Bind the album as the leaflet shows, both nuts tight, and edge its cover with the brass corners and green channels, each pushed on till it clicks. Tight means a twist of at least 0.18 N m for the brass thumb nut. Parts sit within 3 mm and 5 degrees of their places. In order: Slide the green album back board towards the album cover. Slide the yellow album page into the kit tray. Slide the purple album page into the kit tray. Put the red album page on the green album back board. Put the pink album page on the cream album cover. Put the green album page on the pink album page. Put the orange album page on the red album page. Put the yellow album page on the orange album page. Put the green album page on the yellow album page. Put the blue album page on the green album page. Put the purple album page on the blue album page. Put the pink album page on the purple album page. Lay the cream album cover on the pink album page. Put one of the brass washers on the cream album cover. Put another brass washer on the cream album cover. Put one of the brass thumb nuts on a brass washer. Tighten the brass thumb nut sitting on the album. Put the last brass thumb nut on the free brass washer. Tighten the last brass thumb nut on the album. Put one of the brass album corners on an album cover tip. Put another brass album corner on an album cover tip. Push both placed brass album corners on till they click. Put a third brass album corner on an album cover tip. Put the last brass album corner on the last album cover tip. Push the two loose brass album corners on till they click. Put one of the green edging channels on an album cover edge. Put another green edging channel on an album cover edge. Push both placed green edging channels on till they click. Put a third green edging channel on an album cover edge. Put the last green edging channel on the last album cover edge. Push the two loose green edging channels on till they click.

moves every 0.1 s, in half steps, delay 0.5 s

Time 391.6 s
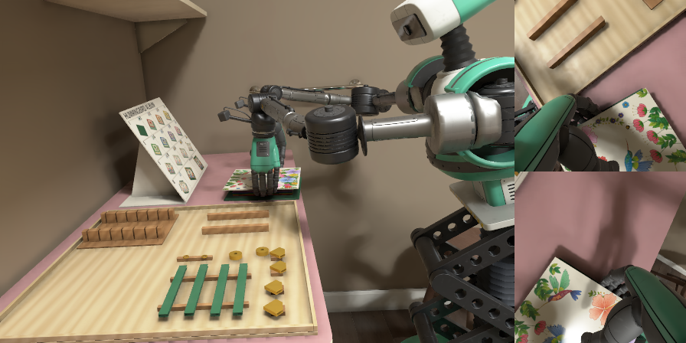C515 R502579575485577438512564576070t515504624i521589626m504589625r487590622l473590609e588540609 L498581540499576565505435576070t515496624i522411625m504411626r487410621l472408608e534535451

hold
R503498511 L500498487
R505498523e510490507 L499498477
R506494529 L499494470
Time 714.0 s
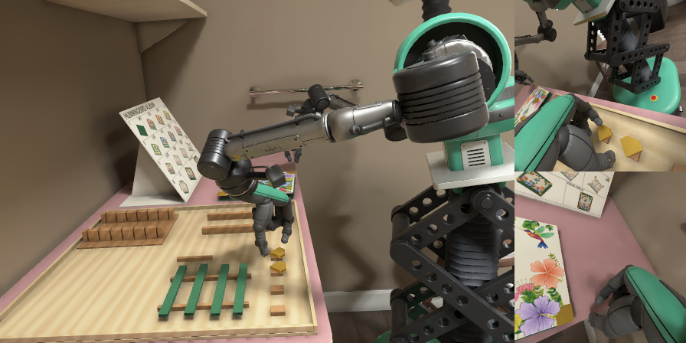C515 R524579589500600500434500575005t515532625i516561626m506544574r490540566l478539560e613560606 L503583434502600503433504426027t515482624i515424625m506456574r490460566l478461559e555513381

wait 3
L504514474500496500500
L509528452500492500500
L506532462500492500500
L503530484
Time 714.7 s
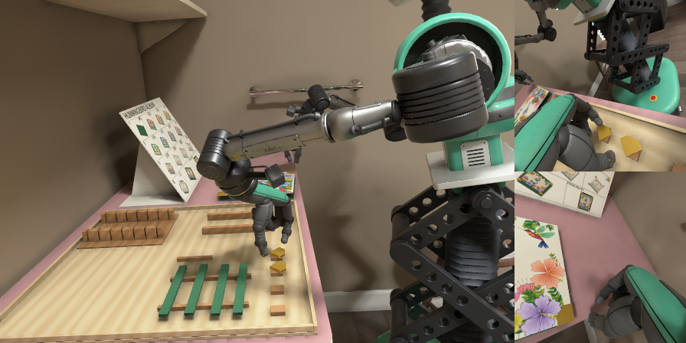C515 R524579589500600500434500575005t515532625i516561626m506544574r490540566l478539560e613560606 L503583434502600503433504425027t515482624i515424625m506456574r490460566l478461559e555513381

L501522498
L500516500
Lt501498500
hold
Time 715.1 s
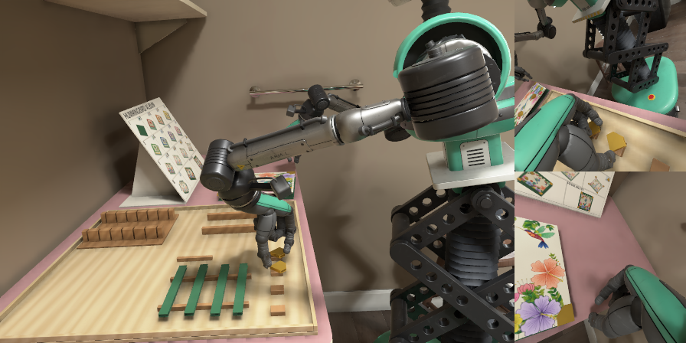C515 R524579589500600500434500575005t515532625i516561626m506544574r490540566l478539560e613560606 L504588427502600503437504423027t515482624i515424625m506456574r490460566l478461559e557512380

hold
L503504499501504498500t501497500
L503500499501506498500
R500498500 L500498500
